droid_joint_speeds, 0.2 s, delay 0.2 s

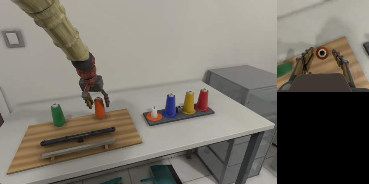R joints 20 2 38 95 1 22 -1, 618 -208 90, 39 -13 -91, -34 -94 -1, 72. Torso joints 102. Camera -155 -194 506, 87 -25 -43, -29 -96 -2

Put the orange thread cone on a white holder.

[0.00, 0.00, 0.00, 0.00, 0.00, -0.01, 0.00, 0.45, 0.000]
